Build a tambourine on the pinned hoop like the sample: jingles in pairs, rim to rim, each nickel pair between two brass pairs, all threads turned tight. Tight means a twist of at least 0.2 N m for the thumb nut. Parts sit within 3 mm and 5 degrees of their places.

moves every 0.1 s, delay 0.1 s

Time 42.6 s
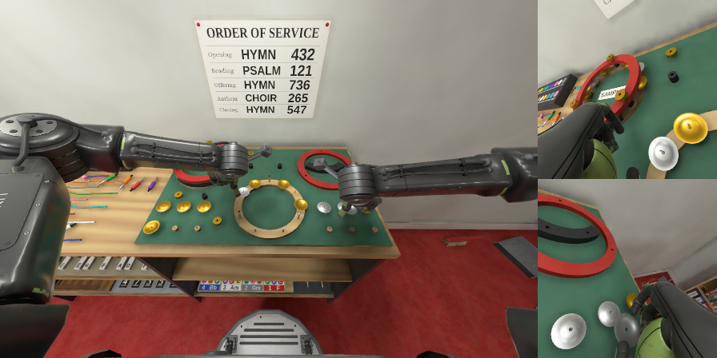C546 R558612332500600500578500563023t517521606i517573607m506544564r490541558l479540552e607538294 L466611350500600500558500419031t516485607i516422608m506456574r490459566l478461560e411539306 E500546

R454499527500489500500e464500525 L456499472499490500500e466500478
R455499527501490501500e463501522 L456499473499489501500e468501477
R457501526501490501500 L456500473500489501500e468501474
R462502523501491500500 L457500473500490500500
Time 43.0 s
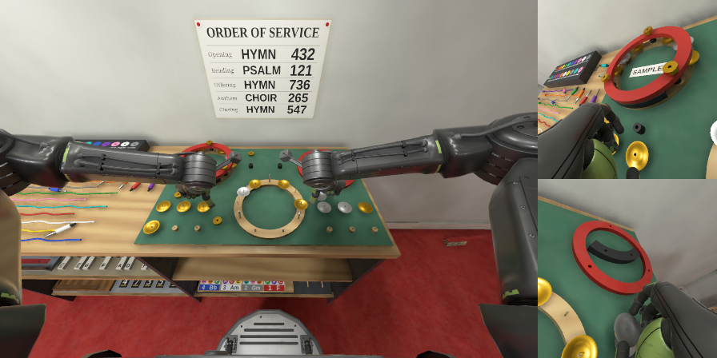C546 R538612345500600500567500575023t517521606i517573607m506545564r490542557l478541552e590537306 L447610339500600500571500429031t516485607i516422608m506456574r490460566l478461560e395538296 E500546

R470503518501493500500 L458499473499490500500
R480502513501495501500 L457499473499489501500
R489502507500497501500 L460501474500490501500
R496500502 L465502477500491500500
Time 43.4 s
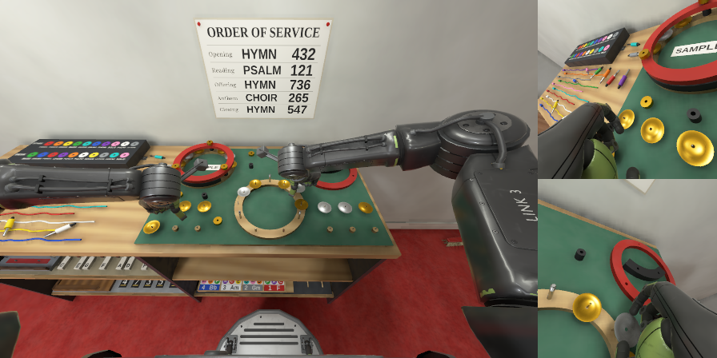C546 R524613353500600500558500582023t517521606i517573607m506545564r490542557l478541552e579539311 L427611327500600500581500442031t516485607i516422608m506456574r490460566l478461560e381540281 E500546

L472503481500493500500e484506471
R502499499501500500500 L481503487500495501500e491502482
L490501493499497501500
L496500497
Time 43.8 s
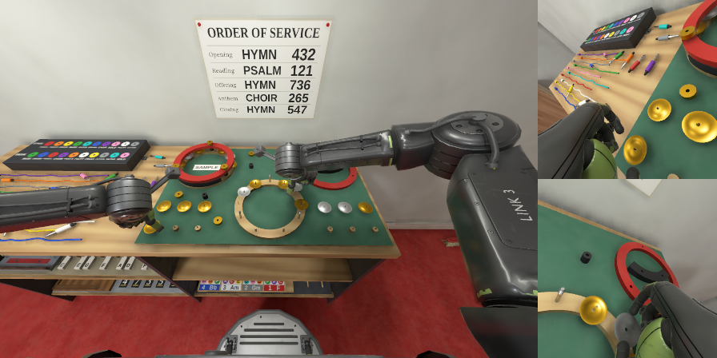C546 R523613354500600500557500582023t517521606i517573607m506545564r490542557l478541552e578540312 L414612319500600500587500451031t516485607i516422608m506456574r490460566l478461560e373543268 E500546

L500499499500500500500
hold
hold
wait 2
R502499499 L502499499
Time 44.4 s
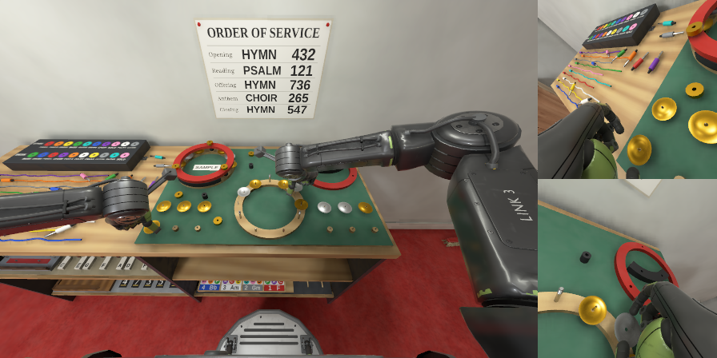C546 R523614354500600500557500582023t517521606i517573607m506545564r490542557l478541552e578540312 L413613318500600500588500452031t516485607i516422608m506456574r490460566l478461560e373543267 E500546

hold
R502499499
hold
hold
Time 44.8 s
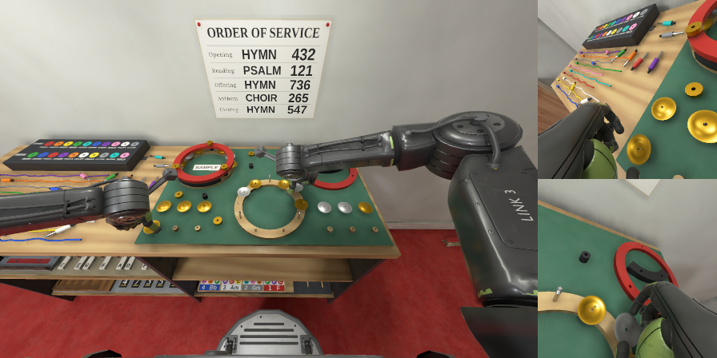C546 R524614354500600500557500582023t517521606i517573607m506545564r490542557l478541552e579540311 L413613318500600500588500452031t516485607i516422608m506456574r490460566l478461560e373543267 E500546

R501501499 L500500503
R501504499 L499502505
R501506499 L500508503
R501507499 L500513500
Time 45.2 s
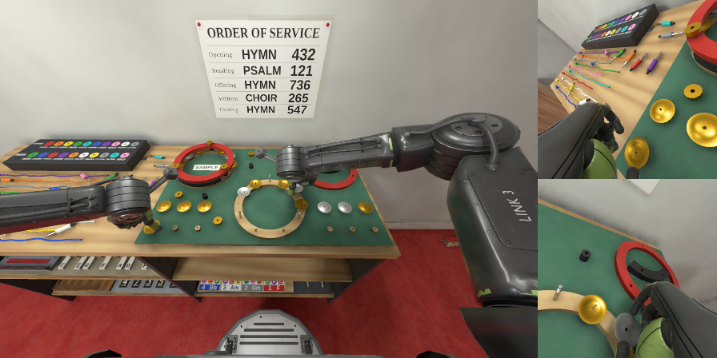C546 R524615354500600500557500582023t517521606i517573607m506545564r490542557l478541552e579540312 L413614320500600500588500452031t516485607i516422608m506456574r490460566l478461560e373543268 E500546

R501508499 L500512499
R501509499 L501509499
R501508499 L501505499
R501507499 L501503499
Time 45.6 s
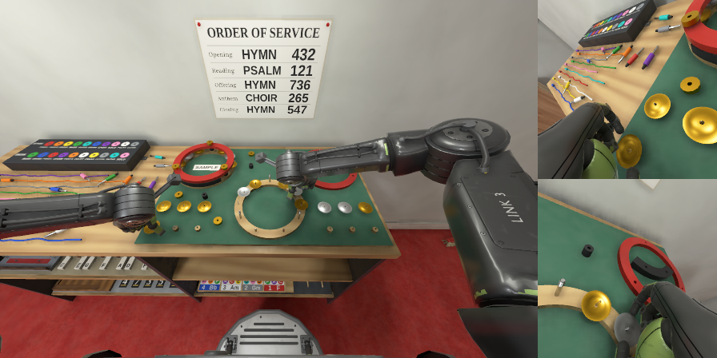C546 R524619354500600500557500582023t517521606i517573607m506545564r490542557l478541552e578543312 L413619320500600500588500452031t516485607i516422608m506456574r490460566l478461560e374545269 E500546

Re496498501
L501500499
hold
hold
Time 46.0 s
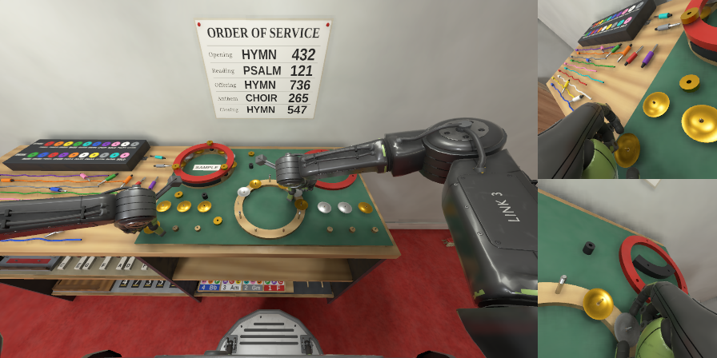C546 R524621354501600500557499582023t517521606i517573607m506545564r490542557l478541552e577543312 L413620320500600500588500452031t516485607i516422608m506456574r490460566l478461560e374546270 E500546

Rt500503499i500497500 Lt501496499i501505500
Rt500501500i500499500 Lt501495499
Rt500499500i500501500 Li501505499
Rt499497500i500503499 Lt500499500i500501500
Rt498495501i500505500 Lt500498499i500503499m500500499r500500499l501500499
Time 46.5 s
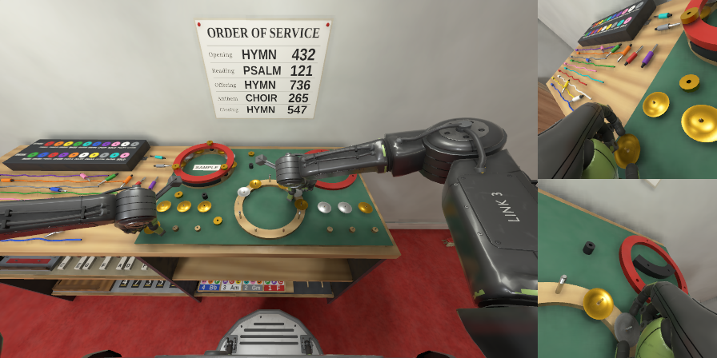C546 R524621354500600500557500582023t517520606i517573608m506545564r490542557l478541552e577543312 L413620320500600500588500452025t516481606i517426608m506456574r490460566l478461560e374546270 E500546

Rt499496501i499504500m500499504r500500502l500499502 Lt500497499i500504499m500500497r500500497l501499497
Rm500500506l501497503 Lt500497499
Rm500500506r500499506l500499505 Lt500497500m500500497r500500497l501500497
R501498499m500500505 L501498499i501505499m500500497r500500497l500500498
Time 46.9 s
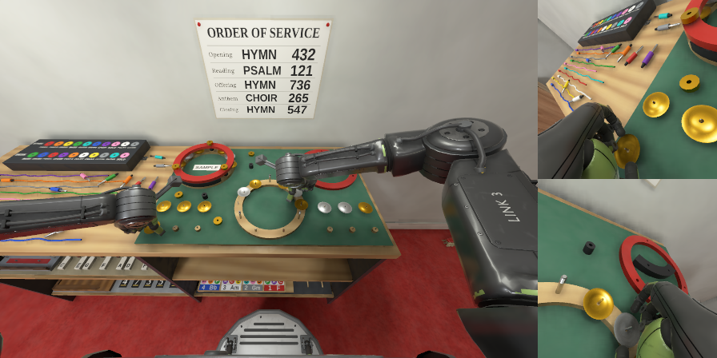C546 R524621354500600500557500582030t515516607i516578607m506544568r490542559l478539554e577543312 L413620320500600500588500452023t516479606i517427607m506456572r490460563l479460557e374546270 E500546

R501491499m500499504r500500503l500500502 L501494499m500500497l500500498
R503484498500498500500r500500502l501500502 L503488500t501496499m500500497r500500497l500499498
R511481492500489500500m500500502r500500502 L512480503501499501500
R522482486500479500500l501500502 L524476506m500500497r500499498l500499498
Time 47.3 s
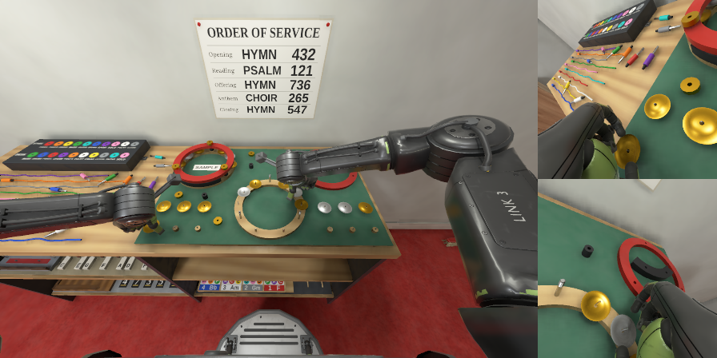C546 R524617354501600500556500583030t516516607i516578607m506543573r490541564l478539558e579541311 L413618320500600500588499452023t516479607i517427608m506456568r490460560l479460554e374545269 E500546

R530488481500472501500r500499501l500500501 L538481511500499500500e524485537
R533496479500468501500 L546489514e535487546
R532502479500468500500 L550495516500498501500t500496499m500499499r500499499e540493548
R528505480500470500500 L550498516e544498545
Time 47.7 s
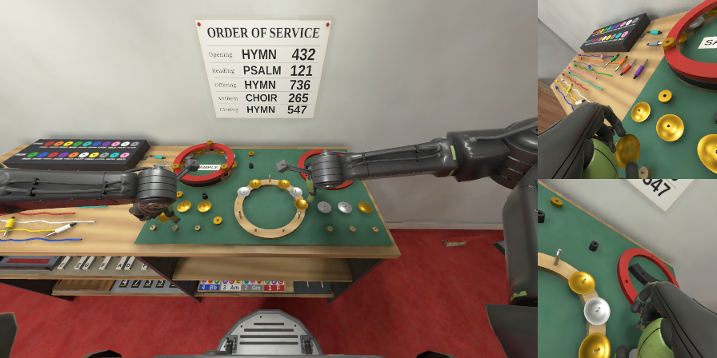C546 R536612347500600500519500598030t516516607i516578607m506544574r490540566l479539559e600537300 L428610325500600500588500453023t517479607i517427608m506456565r490459558l478459553e383539284 E500546

R521505484500477500500 L549500515500499500500e546500539
R515504489501484500500 L550499515500499499500e547502534
R508503494500491500500 L550500516500498499500e549495529
L548500516e551491524
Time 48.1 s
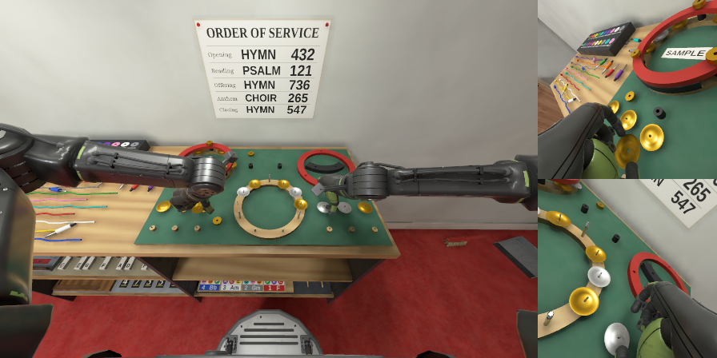C546 R545615340500600500483500599030t515516607i516578607m506544574r490540566l478539559e615539286 L450610332499600500590501455023t517479607i517427608m506455564r490458558l478459552e403539302 E500546

R500499499500500500500 L544501514501499500500e548498519
L539503512501499500500e539504514
R499499499 L528503508
L518502505
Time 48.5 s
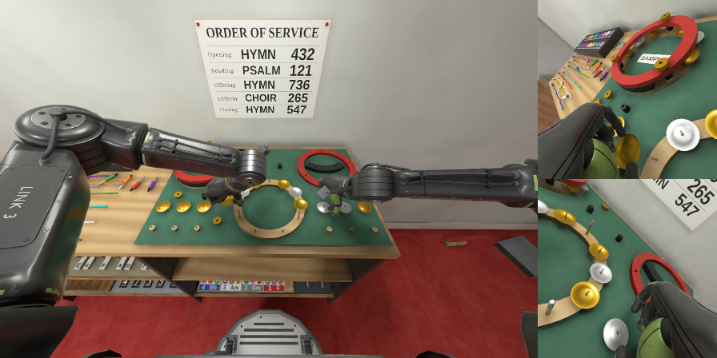C546 R546615339500600500481500598030t515516607i516578607m506544574r490540566l478539559e616539285 L470612338499600500591501458023t517479607i517427608m506455564r490458558l478459552e424538311 E500546

L508501502
hold
hold
hold
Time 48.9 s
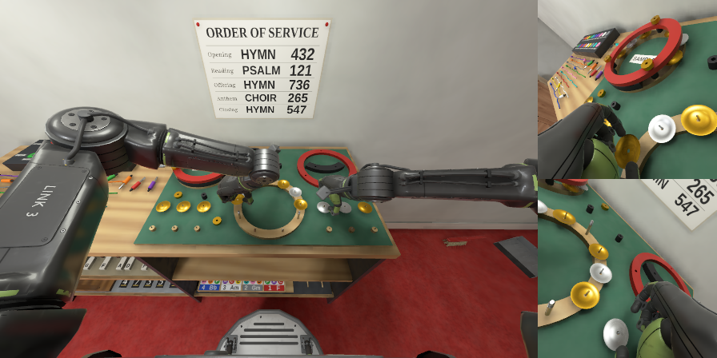C546 R546615340500600500481500598030t515516607i516578607m506544574r490540566l478539559e616539285 L475612340499600500591501458023t517479607i517427608m506455564r490458558l478459552e429539313 E500546

hold
R499499499 L498499499
R498499499 L497499499
L498499500500499500500
hold
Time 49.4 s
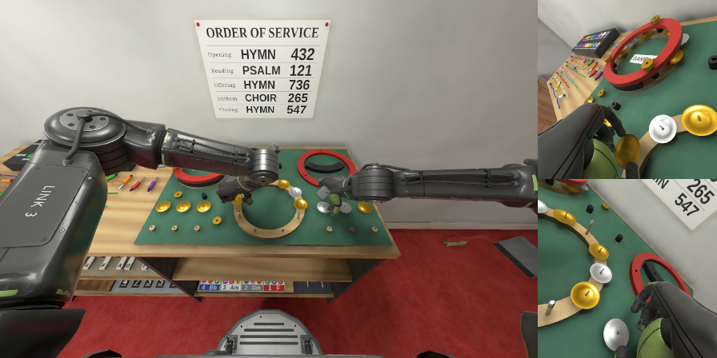C546 R545616340500600500481500598030t515516607i516578607m506544574r490540566l478539559e616539285 L475612340499600500591501457023t517479607i517427608m506455564r490458558l478459552e428539313 E500546

L499499499
hold
R500503499 L498501499
R500512498 L498504500
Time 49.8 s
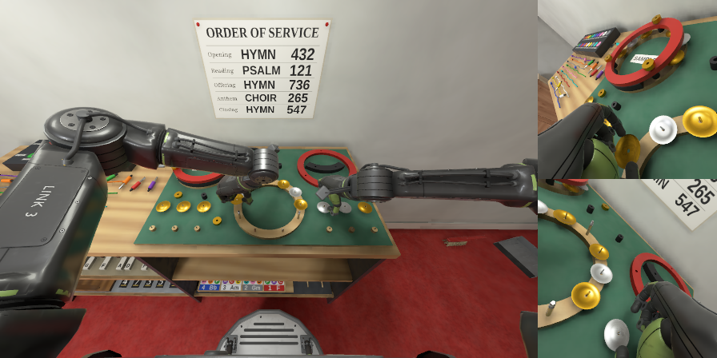C546 R545616340500600500481500598030t515516607i516578607m506544574r490540566l478539559e616539285 L475612340499600500591501458023t517479607i517427608m506455564r490458558l478459552e428539313 E500546

R500515498 L498506501
R500512498 L499507501
R499507499 L499508499
R499505499e499501502 L499509499
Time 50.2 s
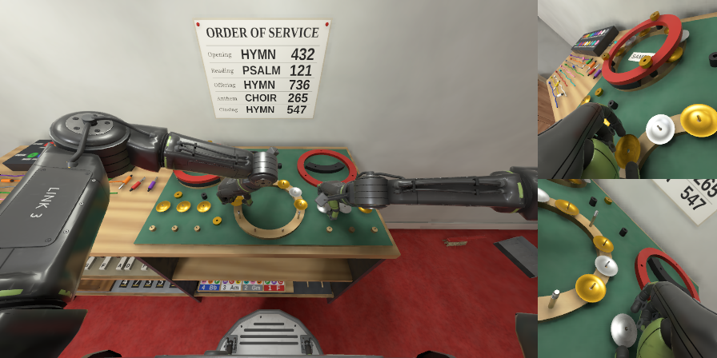C546 R546622339500600500481500598030t515516607i516578607m506544574r490540566l478539559e616542286 L474616341499600500591501458023t517479607i517427608m506455564r490458558l478459552e428541313 E500546

R499502499e498500502 L499509499
Re499499501 L499508499
L499504499
L499501499
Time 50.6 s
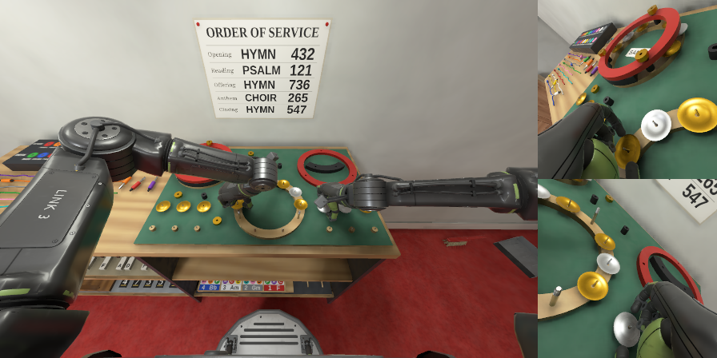C546 R546623339500600500481500598030t515516607i516578607m506544574r490540566l478539559e615543287 L474620341499600500591501458023t517479607i517427608m506455564r490458558l478459552e429544313 E500546

hold
hold
Rt501503499i501495500 Lt499497499i500503499
Rt501504499 Lt500499500i500501500
Ri501495500 Lt500501500i500499500
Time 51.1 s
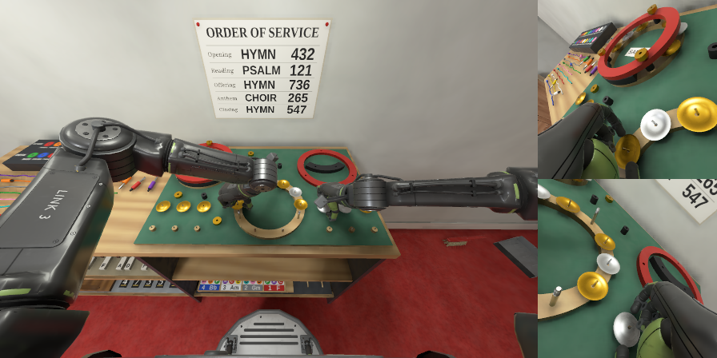C546 R546623339500600500481500598027t516517607i516575607m506544574r490540566l478539559e615542287 L474620341499600500591501458023t517479607i517427608m506455564r490458558l478459552e429544313 E500546

Rt500502500i500499500 Lt500504500i500497500
R499499499t500504499i500497499m500500497r500501498l501500498 Lt499505501i499494500
Rr500500497 Lm500501504r500501503l500500502
Rt500504499m500500497r500500497l501500497 Lm500500506r500501504l500500503
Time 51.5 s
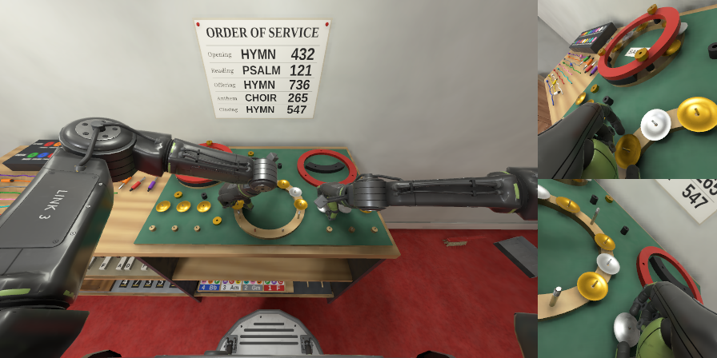C546 R546623339500600500481500598023t516520606i517573607m506544573r490541565l479539558e615542287 L474620341499600500591501458030t516484607i516423608m506455564r490458558l478459553e429544313 E500546

Rm500500497r500500497 Lm500500506l500501503
Ri501496499m500500497r500500497l500500498 L500498499m500500505r500500502l500500503
R499495499m500500497r500500497l500500498 L499492499m500501504r500500502l500500502
R498489499m500500497r500500497l500501498 L497485499500501500500r500500502
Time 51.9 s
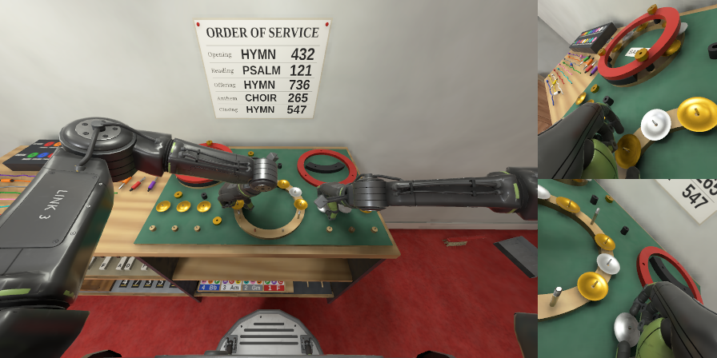C546 R546623339500600500481500598022t516521606i517573607m506544569r490540561l479539555e615542287 L474619341499600500591501458031t516485608i516421608m506456572r490459562l478460557e429544313 E500546

R491480501500498500500 L487481499500504500500r500500502l501500501
R482475503500496500500t501504499m500500497r500501498l500501498 L474482499500508500500r500500502e470482490
R468478506500494500500 L461488498500512499500r500500502l500500501e458484484
R457485509500492500500 L453494497500515499500l500501501e450489478
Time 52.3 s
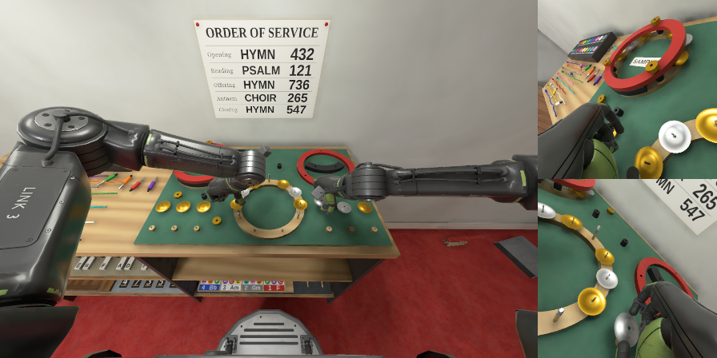C546 R540614340500600500477500597022t516521606i517573607m506544565r490541558l478540553e613539288 L466612341499600500587501450031t516485608i516421608m506457574r490459565l479460558e421538311 E500546

R451492510500491500500i500496499r500502499l500501499 L449498497500516500500e448493473
R451496510501492500500 L450499498500516500500
R452499510501492500500e463498526 L451499497500516500500l501501501
R452499510500492500500e460498524 L451499497500516500500
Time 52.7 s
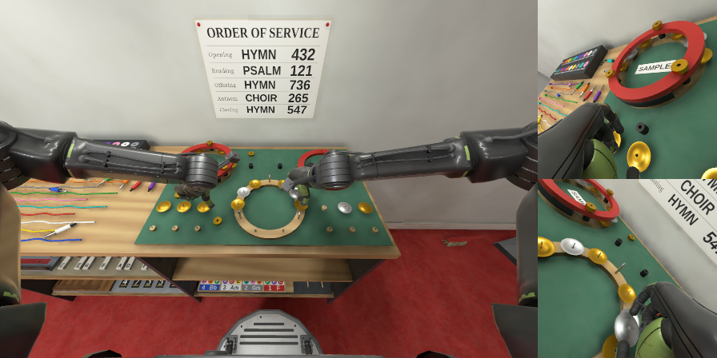C546 R520612345500600500465500594022t517521606i517573607m506544564r490543557l478541552e600535300 L445612340500600500572500431031t516485608i516421608m506457574r490459566l478461559e399535298 E500546

R452498509500492500500e460500521 L452500497500516500500
R452499509500492501500e461502518 L453501497500516499500e458517448
R453500510501492501500e460504515 L457504497500514500500e464520451
R455500510501492501500e461505513 L464506498500512500500e477518460
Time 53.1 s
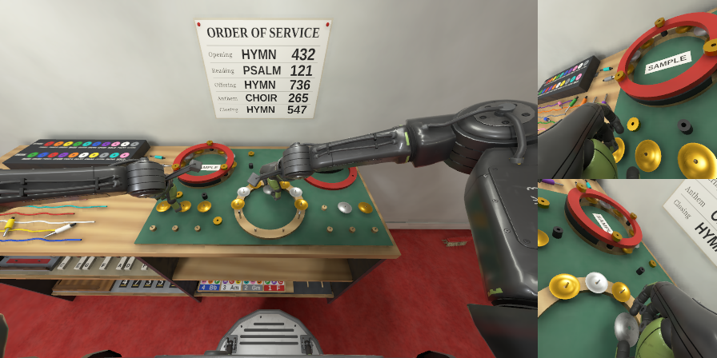C546 R498612350500600499453501588022t517521606i517573607m506544564r490543557l478541552e582535309 L424612339501600500553500415031t516485608i516421608m506457574r490459566l479461560e379539277 E500546

R460501509501493501500e464506510 L475505499500509500500e485515471
R467503508501494501500 L484503499500506500500e492510482
R476503506500495500500 L492501498e496505490
R484502503500497500500
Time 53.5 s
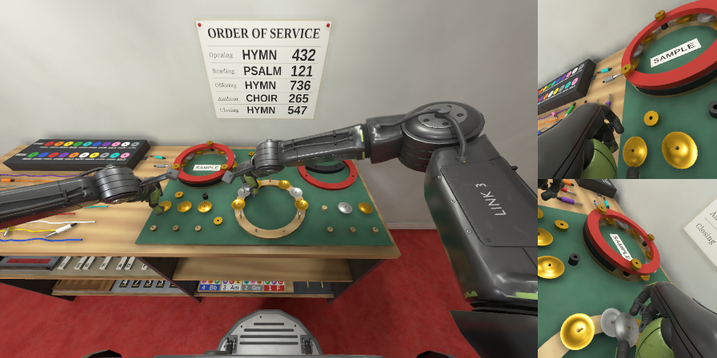C546 R481614354500600500444500583022t517521606i517573607m506544564r490543557l478541552e566538314 L414615339501600500542500409031t516485608i516421608m506457574r490459566l479461560e372545263 E500546

R492500501
hold
hold
hold
hold
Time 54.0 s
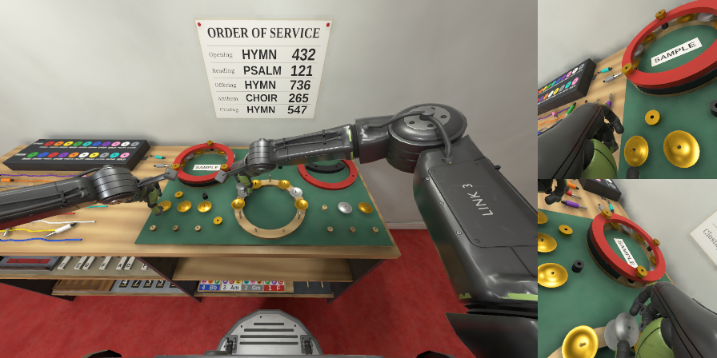C546 R478614354500600500443500582022t517521606i517573607m506544564r490543557l478541552e562539315 L413615339501600500542500409031t516485608i516421608m506457574r490459566l479461560e371546262 E500546

hold
R502499499 L502499500
R503499499
L502498499
hold
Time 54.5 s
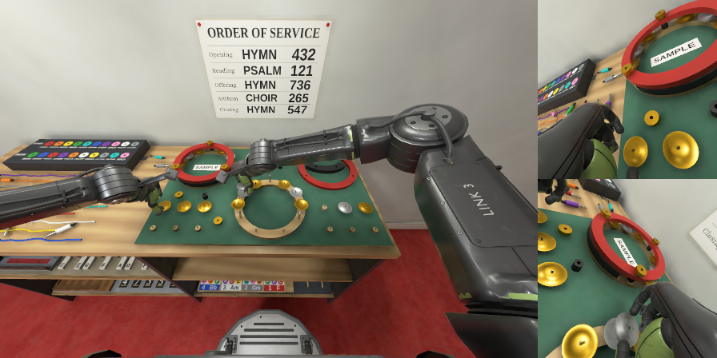C546 R478614354500600500443500582022t517521606i517573607m506544564r490543557l478541552e562539314 L413615339501600500542500409031t516485608i516421608m506457574r490459566l479461560e371545263 E500546

hold
R500504499 L500506501500500501500
R501510499 L499513502
R501511499 L499513501
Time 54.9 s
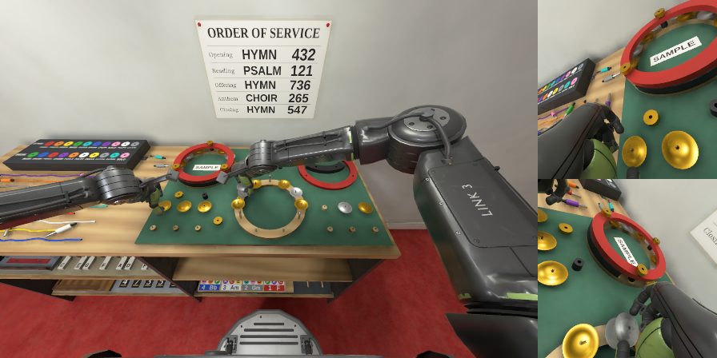C546 R478615355500600500443500582022t517521606i517573607m506544564r490543557l478541552e562539315 L413617339500600500542500409031t516485608i516421608m506457574r490459566l479461560e371546264 E500546

R501508499 L500509500
R501505498 L501506499
R501504498t499503500m500501500 L501503499
R501503499 L501501499
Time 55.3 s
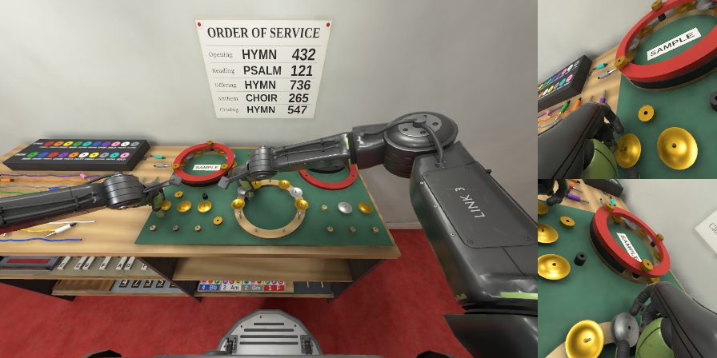C546 R478619354500600500443500582022t517521606i517573607m506544564r490543557l478541552e562542315 L413621340500600500542500409031t516485608i516421608m506457574r490459566l479461560e372547265 E500546

hold
hold
hold
Rt500502499i500498499 Lt501496499i501505500
Rt501500500i500500501
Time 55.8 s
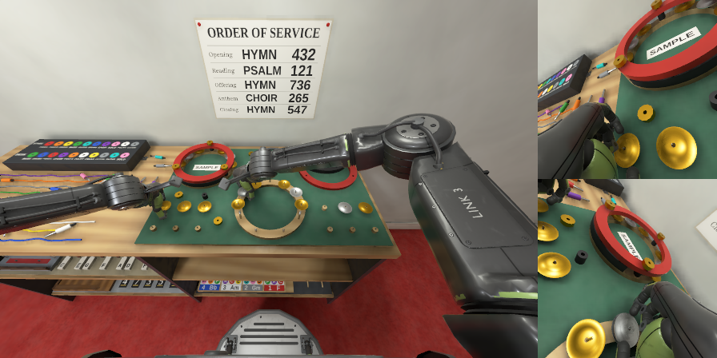C546 R478620354500600500443500582023t516521607i517572607m506545564r490543557l478541552e562543315 L413622340500600500542500409031t516484608i516422608m506457574r490459566l479461560e372547265 E500546

Rt500498500i500502500 Li501505500
Rt499495501i500505500 Li500501499
Rt499495501m500500501r500500501l500500501 Lt500497499i500503499m500500499r500500499l500499499
Ri499504500m500499505r500498503l501498503 Lt500496499i500504499m500500497r500500497l500500497
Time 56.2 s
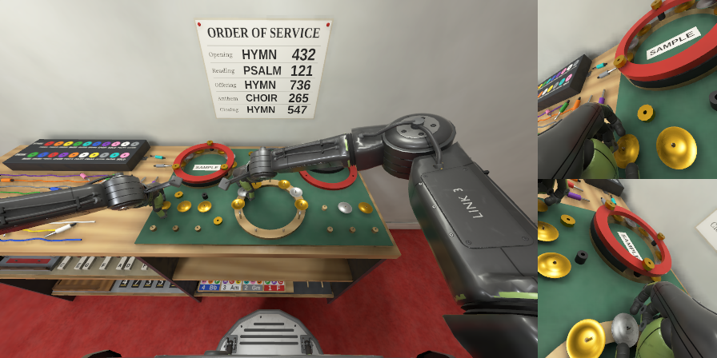C546 R478620354500600500443500582028t516517607i517576608m506545564r490543557l478541552e562543315 L413622340500600500542500409024t517481607i517427607m506457574r490459566l479461560e372547265 E500546

Rt500499500m500499507r500497504l501498503 Ll501500497
Rm500499506r500498504l500499502 Lm500500497r500500497l501500497
R501495499m500500504r500498503l500500502 L501497499m500500497r500500497
R501488499m500500503r500500502 L501492499m500500497l500500498
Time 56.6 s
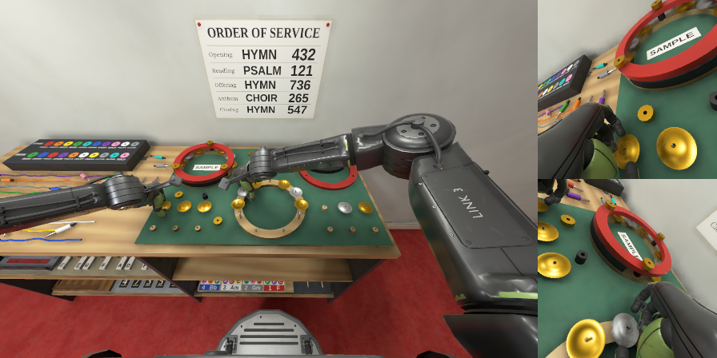C546 R478620354500600500443500582030t515516608i516579608m506543572r490540562l478540555e562543315 L413621340500600500542500409022t517479606i517427608m506457570r490459562l479461556e372547265 E500546

R508482497r500500502l500500502 L506484499500498501500t500496499i501505498m500500497r500500497l500500498
R521480495500502500500r500500502e520483495 L515476499500495501500
R535484493500505500500l500500502e529485493 L529476500501492500500i501505499m500500497r500499498l500499498
R545491491500506500500r500501502e537490490 L542483500501488500500e522486540
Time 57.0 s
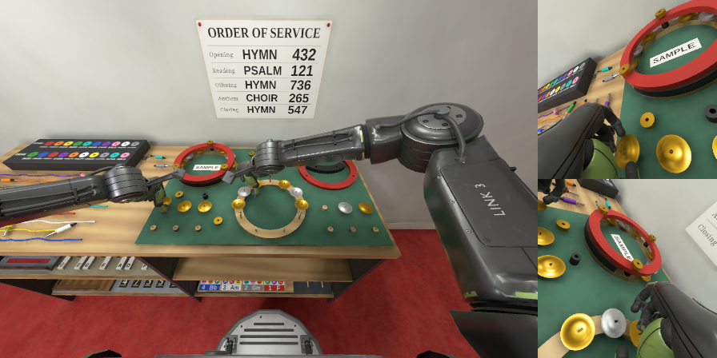C546 R484613353500600500445500583030t515516608i516579608m506544574r490539564l478540557e567538314 L418614340500600500547500412022t517479606i517428607m506456567r490460559l479461554e373545267 E500546

R550497491500507500500l501500502e540495488 L550490500500486501500
R551499491500507500500e541496485 L551495501500486501500m500499499r499499499l500499499
R550499490500507500500e540499483 L551499501500486500500
R549498489500507500500e540499480 L551499500500486500500
